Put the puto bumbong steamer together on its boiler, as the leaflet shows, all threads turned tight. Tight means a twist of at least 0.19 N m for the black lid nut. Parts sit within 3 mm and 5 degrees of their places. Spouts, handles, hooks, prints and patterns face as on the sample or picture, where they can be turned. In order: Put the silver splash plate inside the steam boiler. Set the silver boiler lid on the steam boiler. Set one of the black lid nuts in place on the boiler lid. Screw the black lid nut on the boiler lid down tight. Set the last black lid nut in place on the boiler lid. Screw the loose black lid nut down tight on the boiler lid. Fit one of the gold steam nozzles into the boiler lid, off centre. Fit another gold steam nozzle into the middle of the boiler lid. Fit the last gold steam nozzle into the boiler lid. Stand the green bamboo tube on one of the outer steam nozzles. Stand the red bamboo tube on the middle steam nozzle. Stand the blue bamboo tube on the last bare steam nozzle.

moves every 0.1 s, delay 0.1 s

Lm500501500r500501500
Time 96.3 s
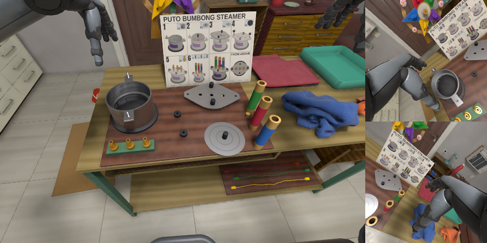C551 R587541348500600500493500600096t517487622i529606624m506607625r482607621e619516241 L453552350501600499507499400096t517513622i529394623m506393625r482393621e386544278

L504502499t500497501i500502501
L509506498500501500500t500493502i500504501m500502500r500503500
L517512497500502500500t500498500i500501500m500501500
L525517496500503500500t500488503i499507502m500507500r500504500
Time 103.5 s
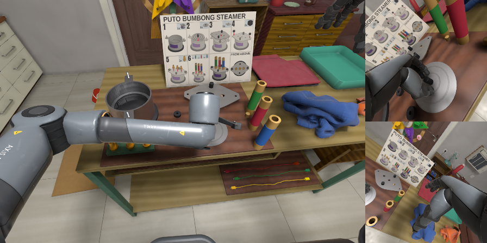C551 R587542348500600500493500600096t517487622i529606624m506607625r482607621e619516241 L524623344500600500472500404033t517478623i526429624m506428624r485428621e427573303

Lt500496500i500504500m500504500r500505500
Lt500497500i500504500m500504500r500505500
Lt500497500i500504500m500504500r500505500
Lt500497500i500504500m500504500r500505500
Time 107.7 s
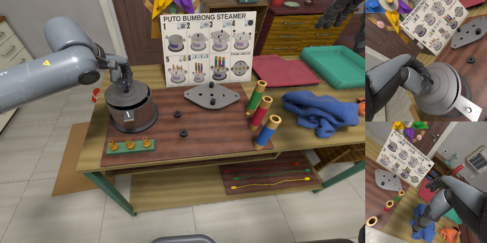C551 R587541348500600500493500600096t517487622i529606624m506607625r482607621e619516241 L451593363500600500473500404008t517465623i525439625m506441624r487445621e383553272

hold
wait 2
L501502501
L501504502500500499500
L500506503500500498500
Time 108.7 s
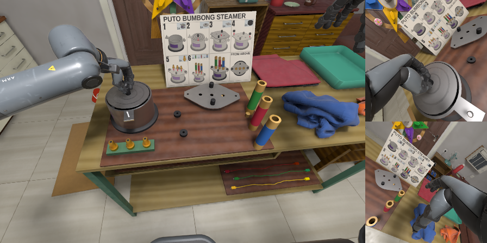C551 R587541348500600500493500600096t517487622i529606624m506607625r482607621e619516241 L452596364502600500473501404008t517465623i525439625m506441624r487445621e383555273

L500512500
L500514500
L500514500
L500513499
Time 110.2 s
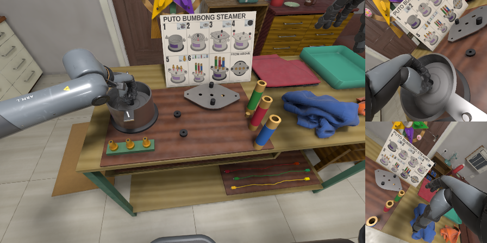C551 R587541348500600500493500600096t517487622i529606624m506607625r482607621e619516241 L452608364502600500473501404012t517468623i525438625m506440624r487444621e383560272

Lt500502500i500498500m500497500r500497500
Lt500506500i501494500m500493500r499493500
Lt500507500i501494500m500492500r499488500
hold
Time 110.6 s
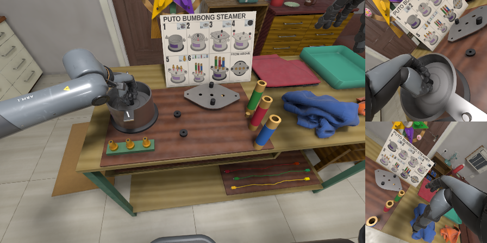C551 R587541348500600500493500600096t517487622i529606624m506607625r482607621e619516241 L452608364502600500473501404023t517473623i525432625m506434624r486436621e383560272

Li500499500
hold
hold
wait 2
L500493500
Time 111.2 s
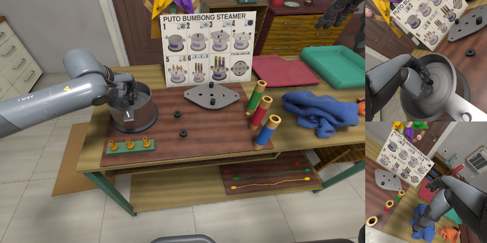C551 R587541348500600500493500600096t517487622i529606624m506607625r482607621e619516241 L452608364502600500473501404028t517475623i525431625m506431624r485430621e383560272

L500484500
L502473499
L506464499t500501500i500499500m500499500r500499500e501483505
L518461502501499499500
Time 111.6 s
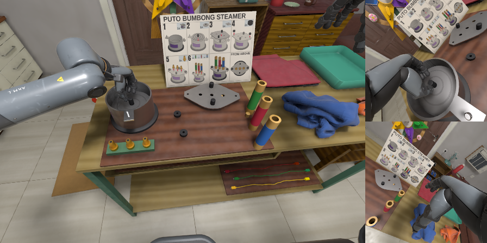C551 R587541348500600500493500600096t517487622i529606624m506607625r482607621e619516241 L453598364502600500473501404028t517475623i526431625m506431624r485430621e383556273

L530466503502497499500t500503500i500497500m500498500r500498500
L541481505503496500500i500498500
L547495506504496500500t500503500i500497500m500497500r500498500
L549507506504496499500
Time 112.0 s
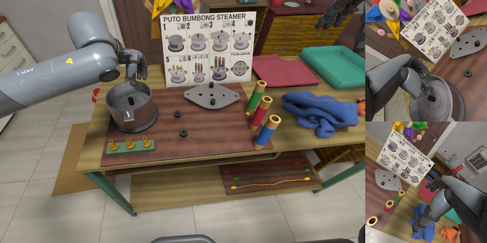C551 R587541348500600500493500600096t517487622i529606624m506607625r482607621e619516241 L469589366503600504478505403033t517478623i526428625m506428624r485428621e391556284

L548512506505496499500t500503500i500498500m500497500r500498500
L548515506505496500500r500498500e532513525
L549515505504496500500t500503500i500498500m500498500r500497500e535511524
L549515505504496499500i500498500e537510522
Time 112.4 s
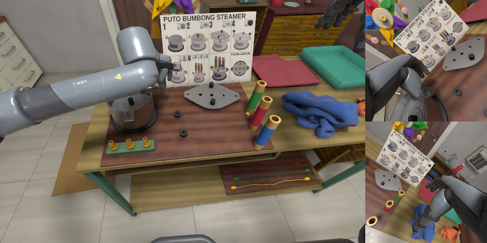C551 R587541348500600500493500600096t517487622i529606624m506607625r482607621e619516241 L490595369503599511484511402039t517481623i526426625m506425624r485425621e406562296

L549515505504496499500t500502500i500497500m500498500r500497500
L548515506504496500500
L548515506504496500500t500503500i500498500m500497500r500498500
L548515505505496500500m500498500
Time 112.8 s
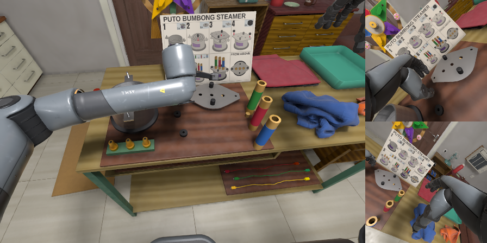C551 R587541348500600500493500600096t517487622i529606624m506607625r482607621e619516241 L511601372502599516490516402043t516483623i526423625m506423624r485423621e424567304

L547516505505496499500i500498500m500498500r500498500
L542518505504497499500e541505505
L533519504503497500500
L518518502
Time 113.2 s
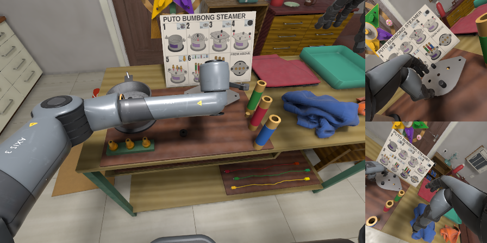C551 R587541348500600500493500600096t517487622i529606624m506607625r482607621e619516241 L529609374501598522495522402047t516485623i526422625m506421624r485421621e442569306

L506515501
L499509500
hold
L499501500
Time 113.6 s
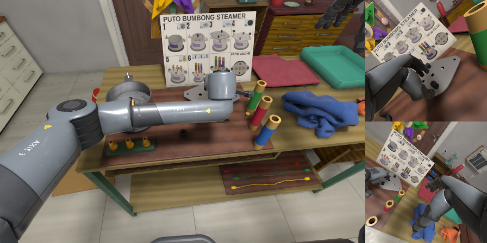C551 R587541348500600500493500600096t517487622i529606624m506607625r482607621e619516241 L531613374501597522496522403047t516485623i526421625m506421624r485421621e445571306

hold
L500500500
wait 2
L501505499
L501511498t500499500r500501500
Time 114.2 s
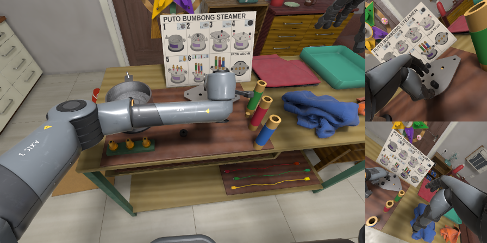C551 R587541348500600500493500600096t517487622i529606624m506607625r482607621e619516241 L531613375501597522496522403047t516485623i526421625m506421624r485421621e445572305

L501516499i500501500m500501500
L500518500i500502500m500502500r500502500
L500516500t501496500m500501500
L500514500t500500501i500501500m500501500
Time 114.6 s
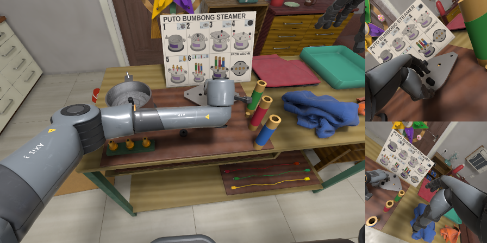C551 R587541348500600500493500600096t517487622i529606624m506607625r482607621e619516241 L531620374501598522495522403045t517484623i526423625m506422624r485422621e445575304

L500508499
Lt500501500
hold
Lt500497500i500503500m500502500r500503500
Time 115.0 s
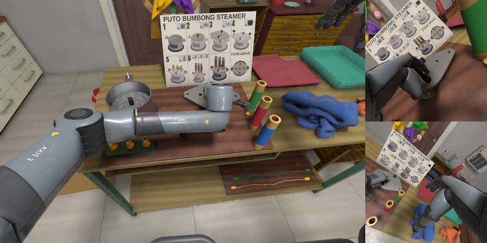C551 R587541348500600500493500600096t517487622i529606624m506607625r482607621e619516241 L531623374501598522495522403044t517483623i526423625m506423624r485423621e446576304

Lt500495500i500505500m500505500r500505500
Li500505500r500505500
Lt500496500i500505500m500505500r500505500
Lt500496500i500505500m500504500r500505500
Lt500496500i500501500m500504500r500505500
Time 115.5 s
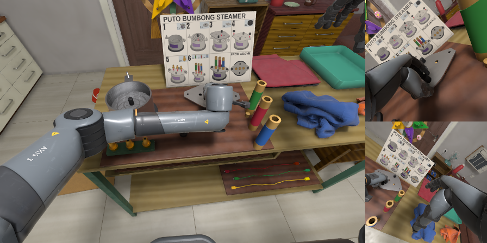C551 R587541348500600500493500600096t517487622i529606624m506607625r482607621e619516241 L531623374501598522495522403033t517478624i526429625m506429624r485429621e445576304

Lt500501500i500499500m500505500r500506500
Lt501494499i500505499m500501500
Lt501483496i499511498m500503499r500502500
Lt502477494i499513497m500504498
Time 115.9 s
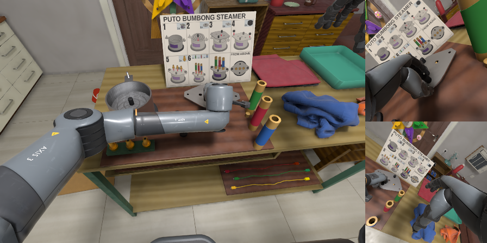C551 R587541348500600500493500600096t517487622i529606624m506607625r482607621e619516241 L531623374501598522495522403030t517477624i526430625m506431625r486436621e446576304

Lt502480494i499513497m500505498
Lt503481494i499513496m500505498
Lt504479494i499516496m500508498r500502500
Lt504478493i499517495r500503500
Lt504476492i499517495m500509497
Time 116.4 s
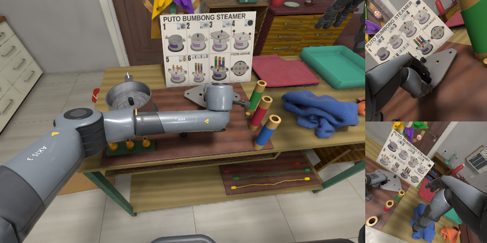C551 R587541348500600500493500600096t517487622i529606624m506607625r482607621e619516241 L531623374501598522496522402023t516472623i525432625m506432624r486437621e446576304

Lt505473490i498518494m500509497
L500499500e499496501
L500496501
L499491501
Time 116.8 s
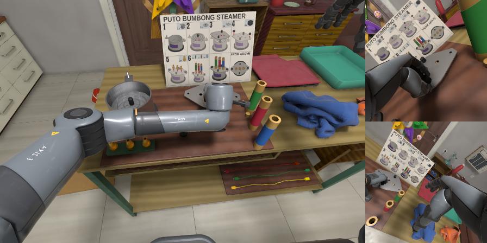C551 R587542348500600500493500600096t517487622i529606624m506607625r482607621e619516241 L531623374501598521495521402023t515472623i525433625m506433624r486439621e445575304

L498484500501501500500
L495477498501502500500
L491472498502504500500
L486469497502506500500
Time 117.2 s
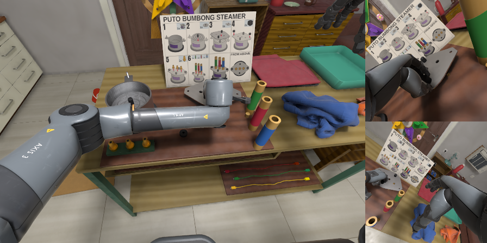C551 R587542348499600500493500600096t517487622i529606624m506607625r482607621e619516240 L530616374501598521493522403022t515472623i525433624m506433624r486439621e441572305

L480468497501507500500e472486502
L474468496500509500500e464484499
L469469495500512500500e458485495
L464473494501514500500e453486490
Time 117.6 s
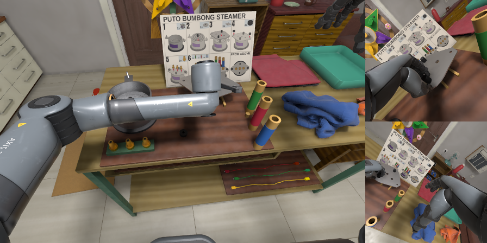C551 R587542348499600500493500600096t517487622i529606624m506607625r482607621e619516240 L520603372504598522481522404022t515472623i525433624m506433624r486439621e426566304

L460477494501516501500t506472489i499517495
L456482494501517501500
L454485493500518500500
L454489493500518500500e455483472
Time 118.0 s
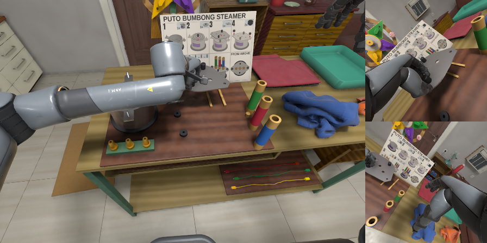C551 R587541348499600500493500600096t517487622i529606624m506607625r482607621e619516241 L503594370508598521459522412022t516472623i525433625m506433624r486439621e405560295

L454490493501518500500e458478469
L453491493501518500500
L453491493500518500500
L453491494500518500500
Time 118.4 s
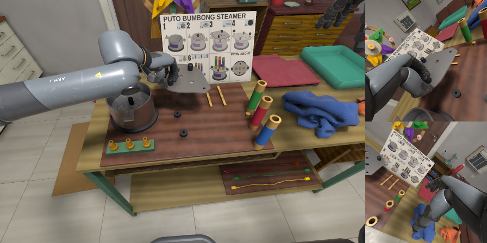C551 R587541348499600500493500600096t517487622i529606624m506607625r482607621e619516241 L483590366513597518436522426022t516472623i525433625m506433625r486439621e389550282

L454491494500518500500
L454490494500518500500
L454491494500519500500
L454492494500519500500
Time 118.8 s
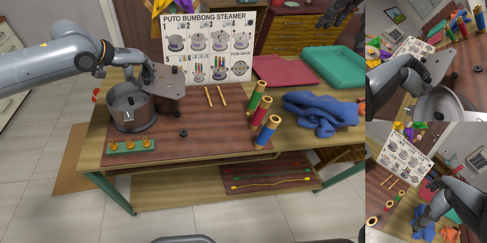C551 R587541348499600500493500600096t517487622i529606624m506607625r482607621e619516241 L463587363516598515419522446022t516472623i525433625m506433625r486439621e382545271

L456493494500517499500
L461496494500516499500t507472489m500508497
L466499495500514499500
L472501496499511499500
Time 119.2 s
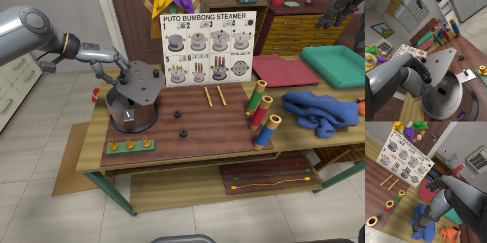C551 R587541348499600500493500600096t517487622i529606624m506607625r482607621e619516241 L445585361520597511408522468022t517472623i525433625m506433625r486439621e380546268

L477501497499509500500
L484503498500507500500
L489504499500504499500
L494504499
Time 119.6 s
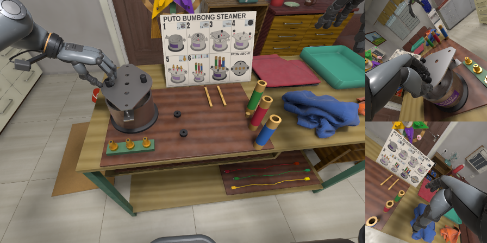C551 R587541348500600500493500600096t517487622i529606624m506607625r482607621e619516241 L436586359520597509405522479022t517472623i525433625m506433625r486439621e380548268

L498503499
hold
hold
L500499500500501499500
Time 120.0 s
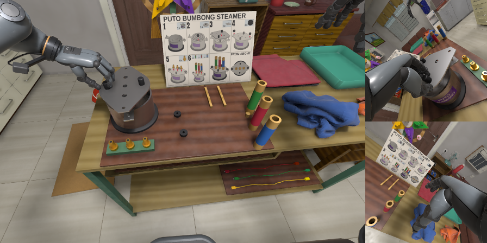C551 R587541348500600500493500600096t517487622i529606624m506607625r482607621e619516241 L435587359521597508405522480022t517472623i525433625m506433625r486439621e380549268

hold
hold
hold
hold
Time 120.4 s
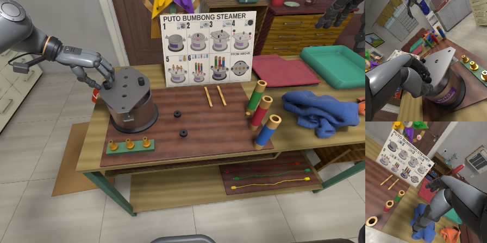C551 R587541348500600500493500600096t517487622i529606624m506607625r482607621e619516241 L435588359521597508404522481022t517472623i525433625m506433625r486439621e381549269

Lt504472489
hold
L500500500501499499500
L500501501501498500500
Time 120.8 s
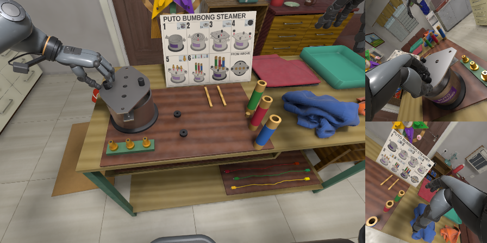C551 R587541348500600500493500600096t517487622i529606624m506607625r482607621e619516241 L435588359521597508405522480022t516472623i525433625m506433625r486439621e380549268

L500501502501498500500
L500501503501498500500
L500502502
Le500497500
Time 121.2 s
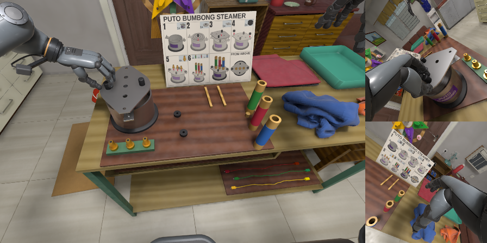C551 R587541348500600500493500600096t517487622i529606624m506607625r482607621e619516241 L435589361520598510405521478022t516472623i525433625m506433625r486439621e380549268

L500499500501500499500
hold
hold
hold
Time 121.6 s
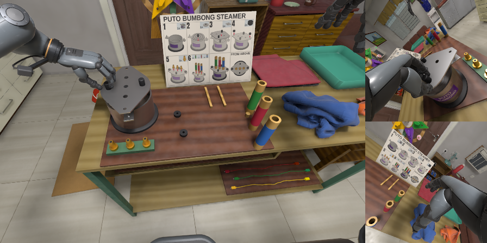C551 R587541348500600500493500600096t517487622i529606624m506607625r482607621e619516241 L435589361520597510405522478022t516472623i525433625m506433625r486439621e380548268

hold
L501500499500499500500
L501501499499498499500
L500501499499498499500
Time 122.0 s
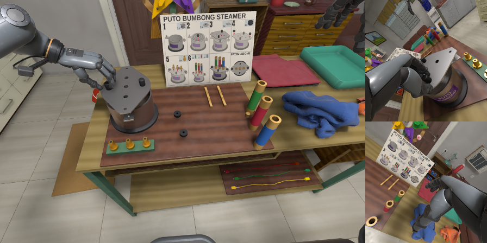C551 R587541348500600500493500600096t517487622i529606624m506607625r482607621e619516241 L436590361520598510405522476022t516472623i525433625m506433625r486439621e380548268

L500502499499498499500
L500503499
L500504500t507472489
L500505500
